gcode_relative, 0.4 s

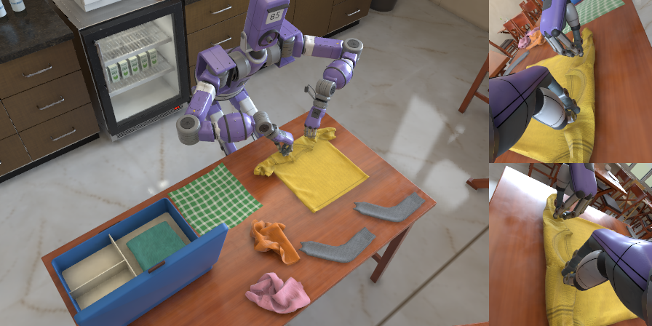R 453 -100 50, 0 0 -100, 48 88 0, 0, tips 14 43 124, 22 52 126, 4 50 125, -13 51 122. L 448 61 49, 0 0 -100, -48 88 0, 0, tips 13 -44 122, 23 -51 126, 3 -51 125, -13 -51 122. Base. Camera 1343 -1045 1486, -49 41 -77, 61 79 3

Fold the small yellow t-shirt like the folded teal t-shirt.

T1 G91 G1 X14.8 Y-1.3 Z-0.9 A0.3 B-0.5 C-14.0 S35.3
T1 M100 (thumb) -0.1 -22.5 0.6
T1 M100 (index) -0.8 20.8 -0.3
T1 M100 (middle) -0.2 19.2 -0.1
T1 M100 (ring) 1.0 15.8 -0.1
T2 G91 G1 X15.7 Y2.3 Z-0.1 A-0.4 B-0.6 C14.0 S39.3
T2 M100 (thumb) 0.2 22.1 0.8
T2 M100 (index) -0.9 -20.5 -0.7
T2 M100 (middle) 0.8 -20.0 -0.1
T2 M100 (ring) 0.9 -14.8 0.0
